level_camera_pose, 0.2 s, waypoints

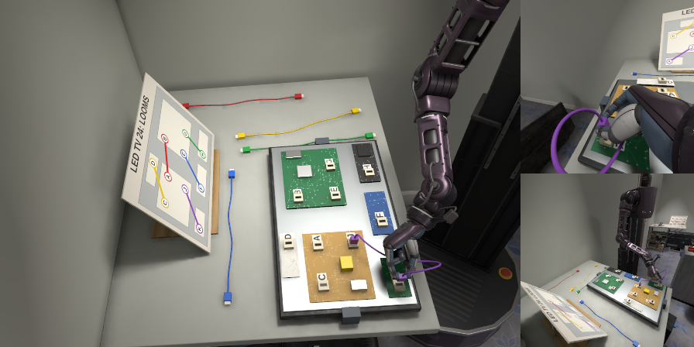R 254 935 453, 4 66 -75, -100 0 -5, 6, tips 13 26 104, 13 51 105, 6 38 52, -9 36 47, -18 35 43. Base. Camera 1040, -5 78 63, 100 6 0
R563734363504566425400500495006t500500500i500500500m500500500r500500500l500500500 B500500500

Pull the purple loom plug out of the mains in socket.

R564736363504566425400500495000t502518494i503483493m500499501r500501500
